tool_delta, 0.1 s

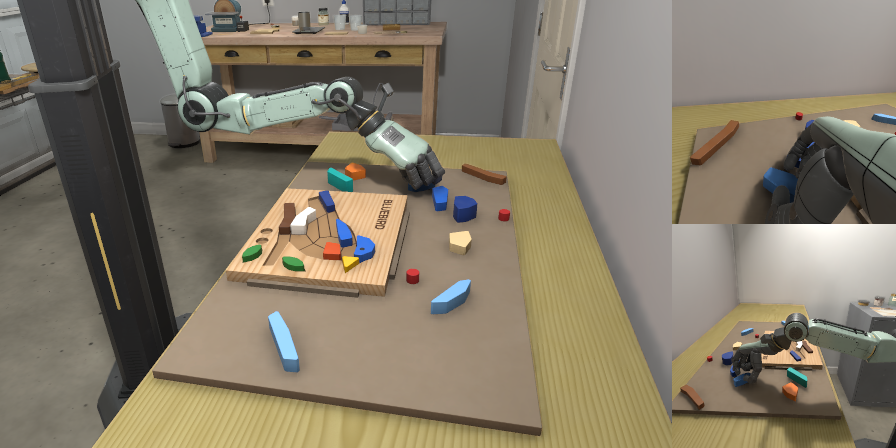R 181 476 1092, 39 89 24, 58 -3 -81, 14, tips 22 33 128, 23 79 130, 8 53 90, -13 49 80. Base. Camera 509, -2 47 88, 100 4 0

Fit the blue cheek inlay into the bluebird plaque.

R500500500500500500496t500502500i500495500m500500500r500500500 B500500500
